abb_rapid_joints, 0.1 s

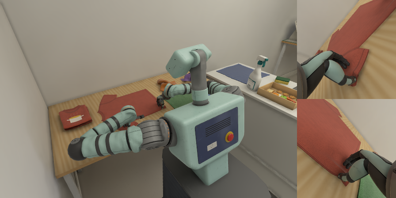R joints 74 45 -59 117 72 -112 116, 532 -78 793, 0 0 -100, 100 0 0, 24, tips 12 21 105, 18 58 105, 4 57 105. L joints 50 74 -43 141 69 -99 107, 453 219 793, 0 0 -100, -100 -1 0, 34, tips 12 -15 104, 18 -62 105, 4 -61 105. Torso joints 131. Base. Camera -327 466 1523, 74 -39 -55, -48 -87 -4
T_ROB_R: MoveAbsJ [73.9,45.2,-58.8,117.2,72.4,-112.4,115.9], vmax, fine, tool0;
T_ROB_R: g_MoveTo 24.1;
T_ROB_R: Set_thumb [12.4,20.7,104.6];
T_ROB_R: Set_index [17.6,57.9,105.0];
T_ROB_R: Set_middle [3.5,57.0,104.9];
T_ROB_L: MoveAbsJ [50.0,74.2,-42.9,141.0,69.0,-99.5,106.9], vmax, fine, tool0;
T_ROB_L: g_MoveTo 34.3;
T_ROB_L: Set_thumb [12.5,-14.6,104.4];
T_ROB_L: Set_index [17.8,-61.6,105.4];
T_ROB_L: Set_middle [3.7,-61.5,105.0];
Set_torso [131.1];
Set_base [0.0,0.0,0.0];

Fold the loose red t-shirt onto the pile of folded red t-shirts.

T_ROB_R: MoveAbsJ [73.8,45.0,-58.9,116.5,72.1,-111.9,115.3], vmax, fine, tool0;
T_ROB_R: g_MoveTo 16.6;
T_ROB_R: Set_thumb [12.4,25.6,104.6];
T_ROB_R: Set_index [17.6,54.0,105.0];
T_ROB_R: Set_middle [3.5,53.1,104.9];
T_ROB_L: MoveAbsJ [49.9,73.8,-43.0,140.5,68.3,-99.2,106.6], vmax, fine, tool0;
T_ROB_L: g_MoveTo 26.1;
T_ROB_L: Set_thumb [12.4,-18.7,104.4];
T_ROB_L: Set_index [17.8,-56.1,105.4];
T_ROB_L: Set_middle [3.7,-56.5,105.0];
Set_base [0.1,0.2,0.0];
